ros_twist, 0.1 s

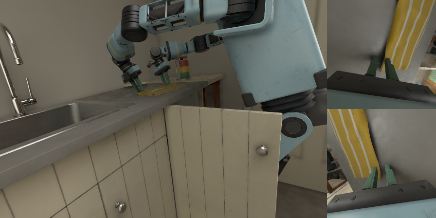R 536 -113 933, -38 12 -92, 92 -5 -39, 23. L 548 142 933, -38 -13 -92, -92 4 38, 22. Base. Camera -72 833 1064, 55 -79 -26, -83 -54 -12

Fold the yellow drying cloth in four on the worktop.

right_twist: {linear: {x: 0.040, y: -0.003, z: 0.054}, angular: {x: -0.01, y: -0.38, z: 0.07}}
right_gripper: {position: 0.025}
left_twist: {linear: {x: 0.021, y: -0.003, z: 0.056}, angular: {x: -0.02, y: -0.37, z: 0.03}}
left_gripper: {position: 0.025}
cmd_vel: {linear: {x: 0.000, y: 0.000}, angular: {z: 0.00}}
